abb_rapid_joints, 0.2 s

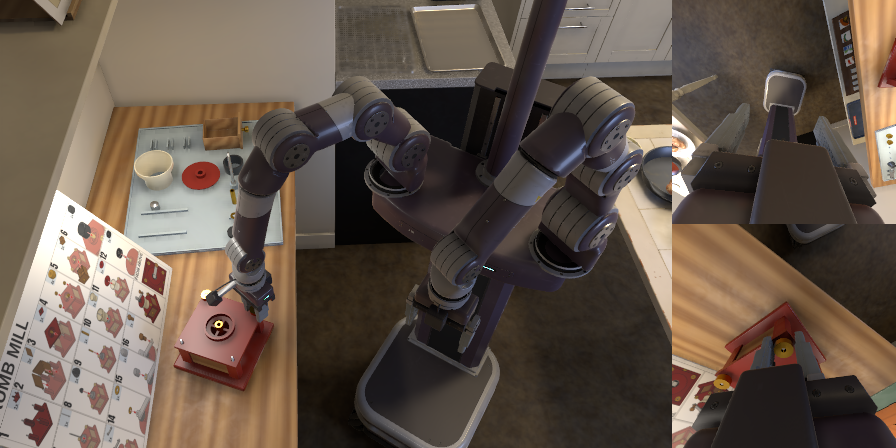R joints 25 37 39 88 -1 16 167, 394 -347 107, 0 0 -100, 20 98 0, 31. L joints -25 7 16 117 0 40 25, 347 56 336, 0 0 -100, 0 -100 0, 94. Torso joints 879. Base. Camera 883 174 1292, -53 -33 -78, -53 85 0
T_ROB_R: MoveAbsJ [25.2,37.3,39.1,87.7,-0.6,15.5,166.9], vmax, fine, tool0;
T_ROB_R: g_MoveTo 31.4;
T_ROB_L: MoveAbsJ [-24.8,6.7,15.8,117.0,0.1,40.4,24.7], vmax, fine, tool0;
T_ROB_L: g_MoveTo 94.0;
Set_torso [879.4];
Set_base [0.0,0.0,0.0];

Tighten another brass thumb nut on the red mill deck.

T_ROB_R: MoveAbsJ [25.3,37.6,39.0,87.4,-0.4,15.7,154.5], vmax, fine, tool0;
T_ROB_L: MoveAbsJ [-24.8,6.7,15.9,117.0,0.1,40.4,24.8], vmax, fine, tool0;
Set_base [0.1,0.1,0.0];
